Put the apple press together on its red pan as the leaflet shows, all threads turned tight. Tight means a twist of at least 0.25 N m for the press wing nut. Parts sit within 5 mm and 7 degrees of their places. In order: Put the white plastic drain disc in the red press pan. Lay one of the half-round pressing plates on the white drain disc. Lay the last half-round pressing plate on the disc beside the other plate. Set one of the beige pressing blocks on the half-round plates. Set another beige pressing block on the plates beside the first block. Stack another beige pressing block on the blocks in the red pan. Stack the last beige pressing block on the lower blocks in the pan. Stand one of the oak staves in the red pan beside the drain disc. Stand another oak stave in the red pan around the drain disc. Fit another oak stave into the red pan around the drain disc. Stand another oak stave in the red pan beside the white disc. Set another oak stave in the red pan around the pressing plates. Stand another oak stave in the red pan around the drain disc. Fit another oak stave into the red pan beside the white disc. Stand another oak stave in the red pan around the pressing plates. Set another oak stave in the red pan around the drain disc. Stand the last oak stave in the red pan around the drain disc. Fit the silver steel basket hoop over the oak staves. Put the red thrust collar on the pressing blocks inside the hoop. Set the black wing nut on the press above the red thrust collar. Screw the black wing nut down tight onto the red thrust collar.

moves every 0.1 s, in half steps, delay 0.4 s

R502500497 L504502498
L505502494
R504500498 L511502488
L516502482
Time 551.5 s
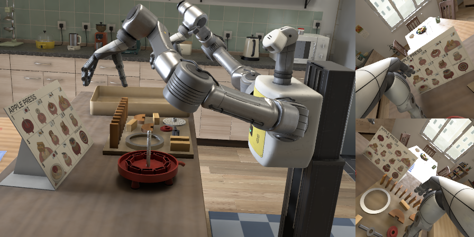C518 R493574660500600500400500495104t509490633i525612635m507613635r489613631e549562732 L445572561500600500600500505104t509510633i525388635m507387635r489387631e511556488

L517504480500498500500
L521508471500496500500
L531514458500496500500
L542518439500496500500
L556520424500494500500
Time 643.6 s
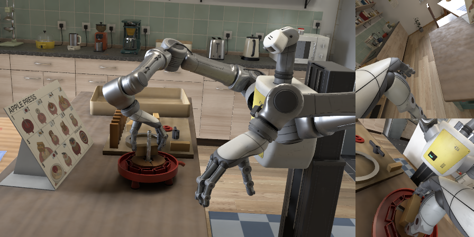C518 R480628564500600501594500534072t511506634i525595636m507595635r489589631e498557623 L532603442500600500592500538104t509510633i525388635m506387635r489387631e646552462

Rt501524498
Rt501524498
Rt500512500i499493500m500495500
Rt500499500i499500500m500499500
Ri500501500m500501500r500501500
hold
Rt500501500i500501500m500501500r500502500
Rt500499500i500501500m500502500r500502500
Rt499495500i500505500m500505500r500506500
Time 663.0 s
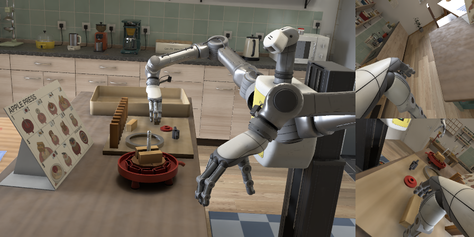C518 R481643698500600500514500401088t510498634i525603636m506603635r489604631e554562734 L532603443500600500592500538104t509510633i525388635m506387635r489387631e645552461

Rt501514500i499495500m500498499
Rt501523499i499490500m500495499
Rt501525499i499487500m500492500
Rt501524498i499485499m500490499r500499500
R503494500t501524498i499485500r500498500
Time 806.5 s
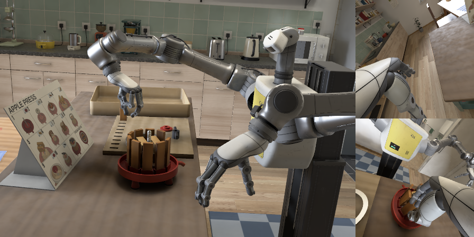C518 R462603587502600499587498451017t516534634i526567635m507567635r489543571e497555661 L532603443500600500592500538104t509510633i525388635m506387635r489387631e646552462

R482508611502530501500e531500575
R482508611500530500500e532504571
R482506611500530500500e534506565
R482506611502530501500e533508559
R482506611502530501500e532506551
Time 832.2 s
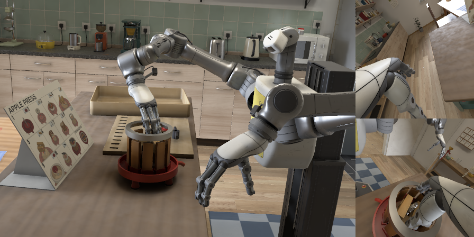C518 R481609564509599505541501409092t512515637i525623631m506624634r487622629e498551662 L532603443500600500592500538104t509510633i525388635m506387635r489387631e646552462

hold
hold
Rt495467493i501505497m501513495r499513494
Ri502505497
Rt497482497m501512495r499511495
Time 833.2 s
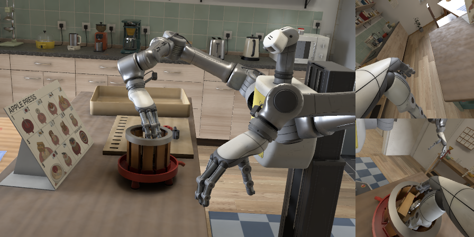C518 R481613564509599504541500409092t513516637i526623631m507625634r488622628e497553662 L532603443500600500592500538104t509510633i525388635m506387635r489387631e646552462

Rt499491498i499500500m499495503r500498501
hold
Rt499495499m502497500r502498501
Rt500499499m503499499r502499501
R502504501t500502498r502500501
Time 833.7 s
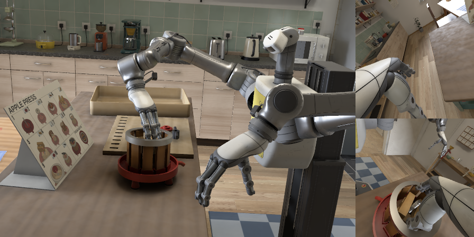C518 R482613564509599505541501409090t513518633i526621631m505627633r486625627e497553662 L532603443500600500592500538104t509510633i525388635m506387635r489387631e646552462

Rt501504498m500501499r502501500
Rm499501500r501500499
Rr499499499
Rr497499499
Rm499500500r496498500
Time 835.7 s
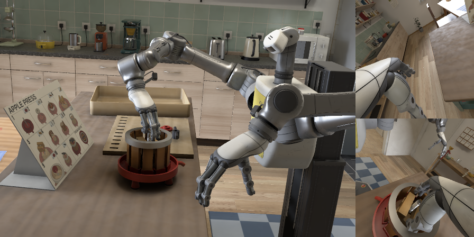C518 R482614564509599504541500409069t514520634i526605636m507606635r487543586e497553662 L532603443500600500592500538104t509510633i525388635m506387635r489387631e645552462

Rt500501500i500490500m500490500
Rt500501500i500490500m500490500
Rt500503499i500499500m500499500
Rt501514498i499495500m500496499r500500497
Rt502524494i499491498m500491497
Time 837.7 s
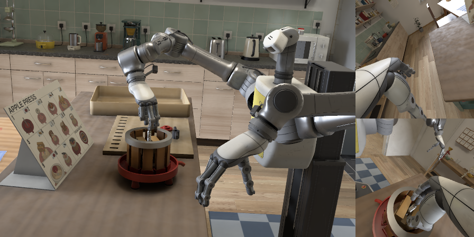C518 R482607564509599505541500409039t514523634i526578636m507577635r489544571e499550662 L532603443500600500592500538104t509510633i525388635m506387635r489387631e645552462

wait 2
Rm500501500
Rt500499501i500502501m500499500
Rt499491502i498511502m499489494
Rt497480501i496522501m498474475
Rt496475499i494524499m500472455
Rt497478498i494521497m503483459
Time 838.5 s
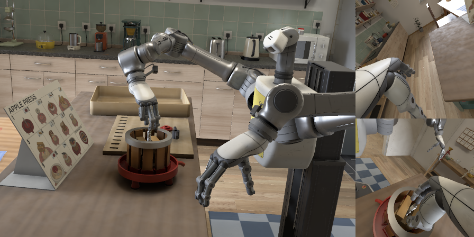C518 R482607564509599505541500409040t514522634i526579636m507578635r489544571e499550662 L532603443500600500592500538104t509510633i525388635m507387635r489387631e646552462

Rt498486498i495512497m501496479
Rm500498493
Rm500500495
Ri499500500
R503494502t500503501i499497501m500501497
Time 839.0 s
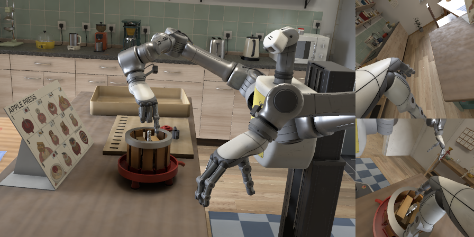C518 R482607564509599505541500409071t509491634i518612635m507547586r489544571e499550662 L532603443500600500592500538104t509510633i525388635m506387635r489387631e646552462

R502484507501502498500t501507501i499493501
R504472518t502510500i500490500
R505464534501504498500t502510500i500490500
R506468552501506496500t501509499i500492498e517482540
R507480568502508494500t502509497i500492495
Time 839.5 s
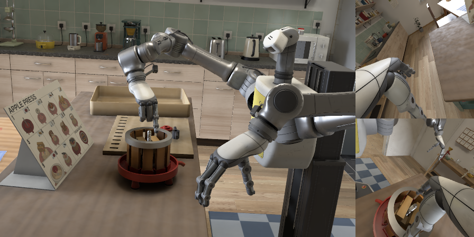C518 R482606565510599505541501409067t509493634i516606636m507547580r489544571e499550663 L532603443500600500592500538104t509510633i525388635m506387635r489387631e646552462

R508502583502508494500t502510494i500491492
R509522596502510494500i500495495e523510579
R509534602503510492500t501505495i500496495e529512581
R511538603503510492500t500504499i500498500e530518580
R509540602503510492500t500509499i501491498m500500498r500500498e533522577
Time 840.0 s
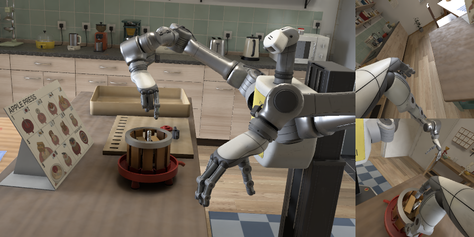C518 R483600579513599505536500407041t512511631i516589631m507547580r489544571e504547676 L532603442500600500592500538104t509510633i525388635m506387635r489387631e646552462

R508538603503510492500t500501498i500500499m499500500r500500501e537522575
R511538603503510492500t500502500i501497499m500500499r500500499e539522571
R511538603503510492500t499496499i499504500m500500501r500500501e543520567
R509538602503510492500t500498499e544522562
R508540600503510492500e544522558
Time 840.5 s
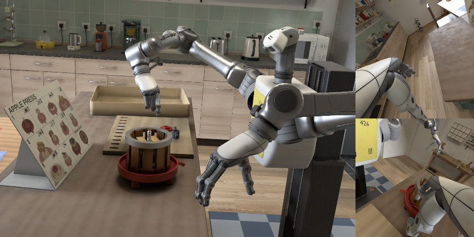C518 R485609606520598505527499404028t514520626i517581626m507547579r489544570e513551698 L532603443500600500592500538104t509510633i525388635m506387635r489387631e645552462

R509538602503510492500e547520555
R509538602503510492500e549516548
R509538602503510492500
R509538602503510492500
R508538600503510492500
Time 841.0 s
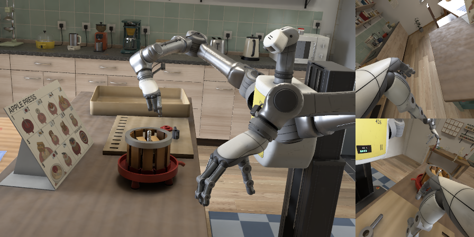C518 R487619632527596504518499402033t514516625i516585626m507547580r489544571e526557716 L532603443500600500592500538104t509510633i525388635m506387635r489387631e645552462

R508538600502510494500
R508534590502508494500e533510522
R509530579502506494500e525506516
R507530558502504497500e514508511
R504532538e504508505
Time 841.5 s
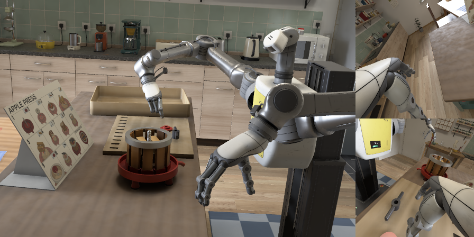C518 R490628659533594502508499400033t514516625i516585626m507547580r489544571e539563727 L532603443500600500592500538104t509510633i525388635m506387635r489387631e645552461

R501528518
R501522506
R501514498
R502506497500500500500
hold
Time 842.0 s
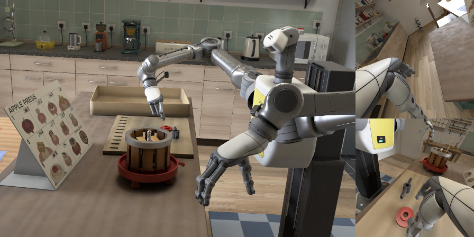C518 R491636673536593501505500400033t514516625i516585626m507547580r489544571e544565730 L532603443500600500592500538104t509510633i525388635m506387635r489387631e645552461

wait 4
R502500497
hold
hold
hold
R508504499
R518510499
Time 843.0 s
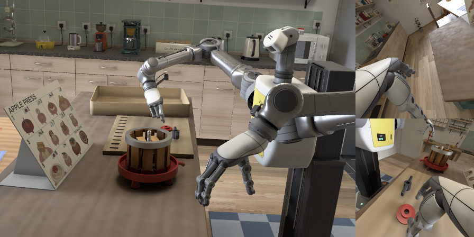C518 R491638673536593501505500400033t514516625i516585626m507547580r489544571e543565730 L532603443500600500592500538104t509510633i525388635m506387635r489387631e645552461

R526520499
R526528499
R516532499
R507534498
R501530498
R501524498
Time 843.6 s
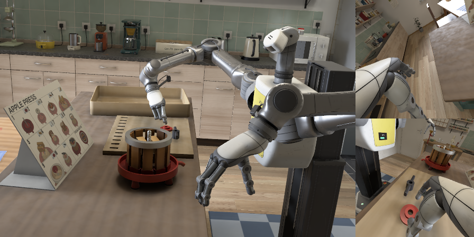C518 R495641673536593501505500400033t514516625i516585626m507547580r489544571e546566732 L532603443500600500592500538104t509510633i525388635m506387635r489387631e645552461

hold
hold
hold
Ri501497497
Ri501494497
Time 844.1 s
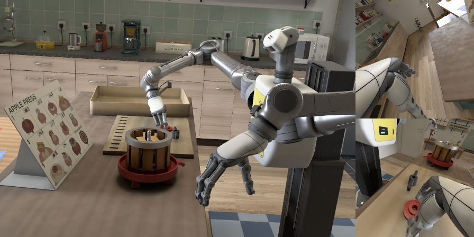C518 R495648673536593501505500400033t514516625i516585626m507547580r489544571e544568732 L532603443500600500592500538104t509510633i525388635m506387635r489387631e645552461

Ri501491498
hold
Rt500506498i500497499m500500499r500500499
Rt501513496i501493498m500500497r500500497
Rt500502498i500497501m500500501r500500501
Rt499498500i500500501m500500501r500500501
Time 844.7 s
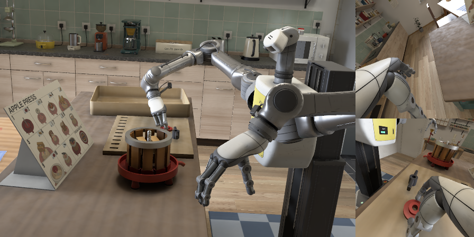C518 R495647673536593501505500400029t514516625i517577623m507547580r489544571e544568732 L532603443500600500592500538104t509510633i525388635m506387635r489387631e645552461

Rt500505500i501493498m500500499r500500499
Rt500513499i502488495m500500496r500500497
Rt501514498i502487495r500500497
Rt501515497m500500497r500500497
Rt501516496i502487495m500500497r500500497
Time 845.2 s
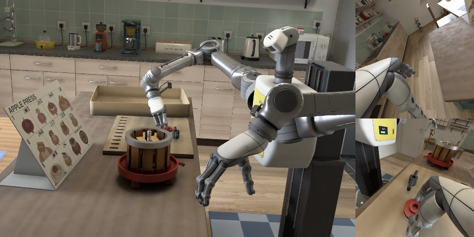C518 R495647673536593501505500400025t515520623i517574624m507547580r489544571e544568732 L532603443500600500592500538104t509510633i525388635m506387635r489387631e645552461

Rt502519494i503484494m500500497r500500497
Rt502519494m500500497r500501497
Rt502519494m500500497r500501497
Rt501519494m500500497r500501497
R504496498t502519495m500500497
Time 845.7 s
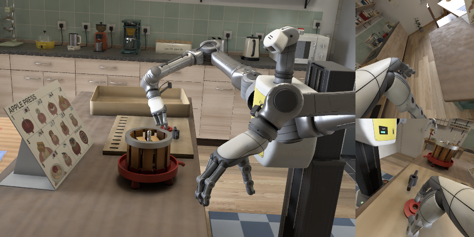C518 R495647673536593502505500400023t515521623i518572623m507547574r489544566e544568732 L532603443500600500592500538104t509510633i525388635m506387635r489387631e645552461

R504484498t502519495m500501498r500501498
R500468493t502518495m500501498
R499454482503498500500t502518495m500501499r500501499
R499450462501492498500t502518495e484478485
R495452439500486500500t502518495
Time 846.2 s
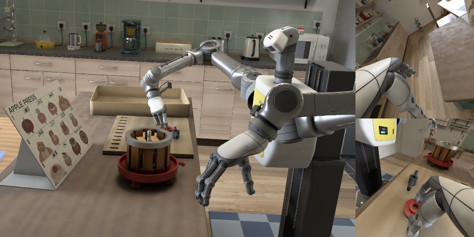C518 R495647673536593501505500400022t515521623i518572623m507547569r489545561e545568732 L532603443500600500592500538104t509510633i525388635m506387635r489387631e645552461

R492458417500482500500t502518495
R491462404500480500500t502518495
R490462396500480500500t502518495e428486449
R491462394500480500500t502518495e425482440
R490460393500478500500t502518495e424484434
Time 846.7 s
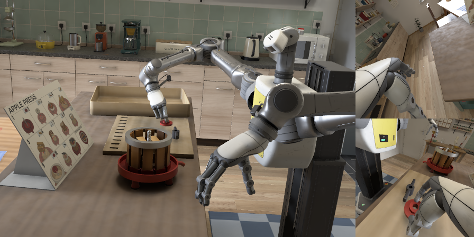C518 R494636664536593504511500401023t515521623i518572623m507548568r489546560e540564728 L532603443500600500592500538104t509510633i525388635m506387635r489387631e645552461

R490460393497478500500t502518495e426486428
R491462394497478500500t502518495e430486423
R491462394500478500500t502518495e432488417
R491462394500478500500t502518495e435486410
R491462394500478500500t502518495e439490405
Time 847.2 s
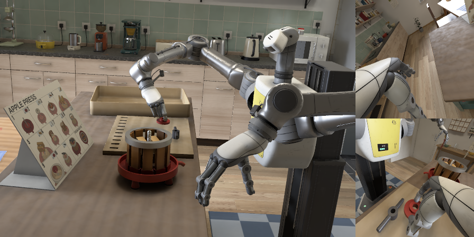C518 R491626638534593512530501405023t515521623i518572623m507548568r489546560e521560713 L532603443500600500592500538104t509510633i525388635m506387635r489387631e645552462

R491462394499480502500t502518495e447488401
R493462392499478502500
R493462392499478502500e450510393
R491462394500478500500
R490464396498480499500
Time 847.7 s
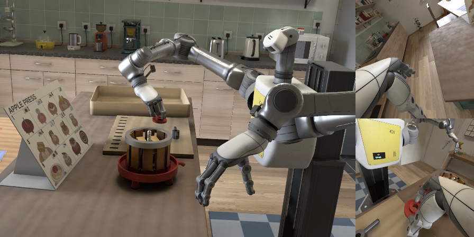C518 R488616612532593518549501413023t515521623i518572623m507548568r489546560e505557689 L532603443500600500592500538104t509510633i525388635m506387635r489387631e645552462

R493464395500478500500
R493464398499478502500e485492369
R494466401499480502500e494490366
R494478411499484502500e500496378
R496498425500488500500e503508392
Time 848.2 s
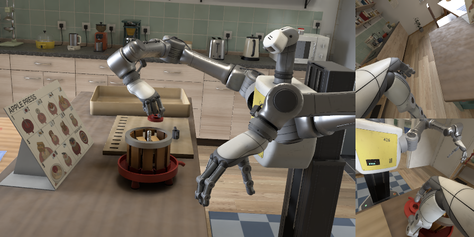C518 R485606584528593523565500424023t515521623i518572623m507548568r489546560e495559660 L532603443500600500592500538104t509510633i525388635m506387635r489387631e646552462

R496514448500492500500e504514424
R497524470e502516454
R500526487499498502500
R501526498
R503520502
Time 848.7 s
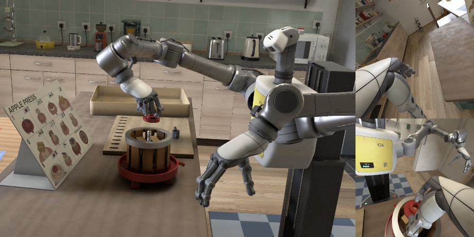C518 R483600562525593527576499434023t515521623i518572623m507548568r489546560e495559633 L532603442500600500592500538104t509510633i525388635m506387635r489387631e646552462

R503510502
hold
hold
hold
hold
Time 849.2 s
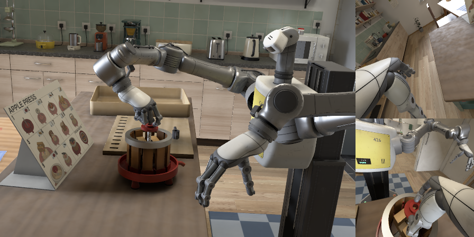C518 R482606559524593527577499436023t515521623i518572623m507548568r489546560e494562631 L532603442500600500592500538104t509510633i525388635m506387635r489387631e646552462

R503500502
R504502505
hold
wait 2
R500502503500500497500
R498506506499500494500
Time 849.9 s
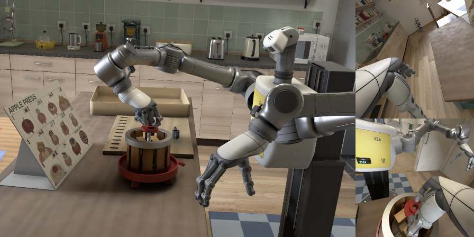C518 R482606559524593527577500436023t515521623i518572623m507548568r489546560e494562632 L532603442500600500592500538104t509510633i525388635m506387635r489387631e646552462

R498510506
R500514503
R503516500
R504520501
R503524502
R503528502e498510496
